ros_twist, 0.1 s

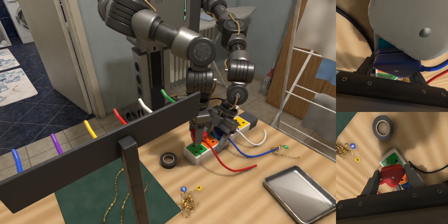R 638 -212 116, 1 0 -100, -95 32 -1, 57. L 633 -128 27, 5 -50 -87, 99 11 0, 68. Camera 1051 -551 618, -69 39 -61, 51 86 -2

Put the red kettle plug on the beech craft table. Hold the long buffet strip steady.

right_twist: {linear: {x: 0.000, y: -0.001, z: 0.000}, angular: {x: 0.00, y: 0.00, z: 0.00}}
right_gripper: {position: 0.048}
left_twist: {linear: {x: 0.000, y: -0.001, z: 0.000}, angular: {x: -0.01, y: 0.00, z: -0.03}}
left_gripper: {position: 0.059}
